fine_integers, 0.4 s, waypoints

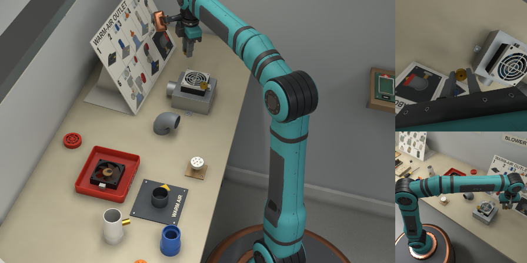R 531 -498 118, 0 0 -100, -62 78 0, 24. Camera 187 1046 1326, 12 -69 -71, -96 -25 8
53130,-49830,11834,10393,-29628,54,2443

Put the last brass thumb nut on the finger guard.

51880,-46059,14097,21993,-22461,-46,0
